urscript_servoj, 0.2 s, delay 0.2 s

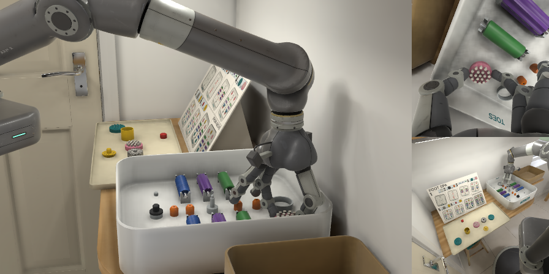R joints -9 62 29 55 -52 78 -152, 754 263 70, 7 -2 -100, -97 25 -7, 46, tips 0 -36 176, 30 117 163, 0 33 178, -30 115 165. Torso joints 759. Base. Camera 1129 -534 539, -55 77 -34, 81 58 0
servoj([-0.1504, 1.0763, 0.4999, 0.9673, -0.9113, 1.3569, -2.6584])
rq_move(178)
set_thumb([0.000, -0.036, 0.176])
set_index([0.030, 0.117, 0.163])
set_middle([0.000, 0.033, 0.178])
set_ring([-0.030, 0.115, 0.165])
set_torso([0.759])
set_base([0.000, 0.000, 0.0000])

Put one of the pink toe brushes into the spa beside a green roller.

servoj([-0.1507, 1.0856, 0.4985, 0.9678, -0.9104, 1.3448, -2.6522])
rq_move(203)
set_thumb([0.000, -0.024, 0.173])
set_middle([0.000, 0.015, 0.173])
set_ring([-0.030, 0.115, 0.164])
set_base([0.000, 0.000, 0.0002])
